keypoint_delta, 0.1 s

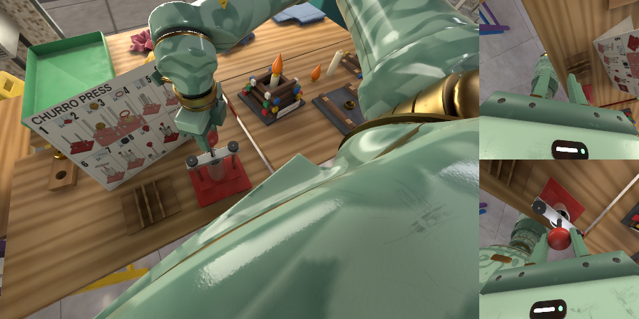R -73 342 238, -1 100 1, 28 -1 96, 40. L -444 260 15, 1 100 0, 15 0 99, 33. Base. Head -39 62. Camera 613, 0 88 47, 100 0 0

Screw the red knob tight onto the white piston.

R503499501506501508500501489 L500500499 B500500500
